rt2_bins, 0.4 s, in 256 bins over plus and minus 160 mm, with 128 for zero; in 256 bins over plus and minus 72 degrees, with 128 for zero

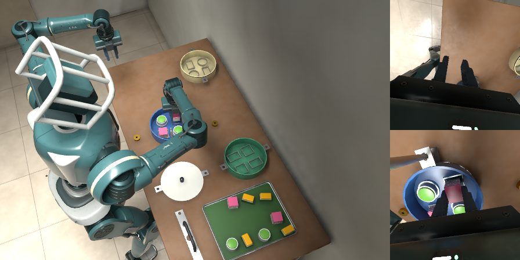R 455 64 58, -1 -1 -100, 87 -49 -1, 29. L 364 399 227, 0 0 -100, 94 -34 0, 28. Base. Camera -53 -742 1435, 32 42 -85, 78 -62 -1

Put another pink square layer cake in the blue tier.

0 127 128 127 128 128 128 190 128 128 128 128 128 128 190 128 128 128
